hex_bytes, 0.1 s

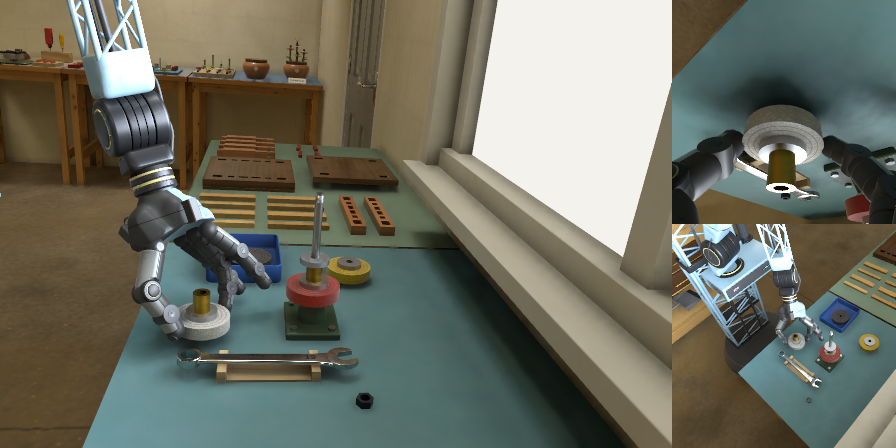R -162 402 704, 39 88 -26, 55 0 84, 71, tips 0 -49 176, 30 108 169, 0 45 178, -30 108 169. Camera 441, 3 34 94, 100 -8 0

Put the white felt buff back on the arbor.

7BA80177E800800800A18800800800800800800800800800800800800
